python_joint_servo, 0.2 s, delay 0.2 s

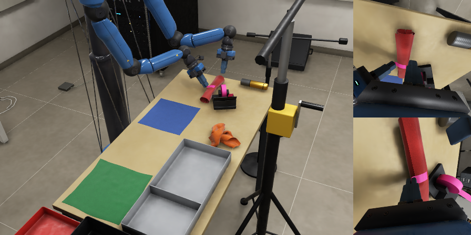R joints -56 14 81 -30 -76 148, 457 151 43, 58 0 -82, 82 0 58, 2. L joints 13 18 90 23 -112 -96, 530 239 99, 0 -37 -93, 100 -1 0, 0. Torso joints 771. Base. Camera 1190 -1476 1165, -40 69 -60, 89 46 -6
right.servo_j([-0.978, 0.245, 1.421, -0.519, -1.329, 2.590])
right.gripper.move(0.002)
left.servo_j([0.232, 0.322, 1.567, 0.400, -1.956, -1.668])
left.gripper.move(0.000)
torso.move(0.771)
base.move(0.000, 0.000, 0.000)

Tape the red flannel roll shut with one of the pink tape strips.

right.gripper.move(0.000)
left.servo_j([0.184, 0.259, 1.601, 0.485, -1.911, -1.598])
